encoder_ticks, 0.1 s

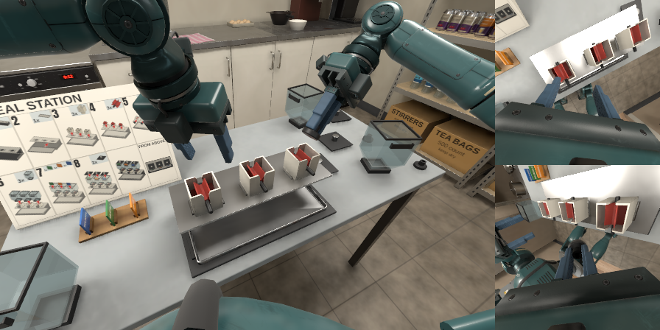R joints 88 52 -71 82 131 -104 17, 444 -216 261, -35 59 -73, 29 -68 -68, 17. L joints 114 25 -90 110 104 -79 63, 394 1 263, 19 -21 -96, -41 -90 11, 62. Torso joints 309. Base. Camera 111 -15 483, 73 -13 -67, -18 -98 0
3053,2636,1243,2978,3535,868,2241,17,3349,2331,1026,3302,3230,1146,2764,62,309,0,0,2048

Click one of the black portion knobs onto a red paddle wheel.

3008,2565,1260,2973,3598,952,2259,14,3311,2432,1085,3387,3139,1270,2613,62,308,0,0,2048
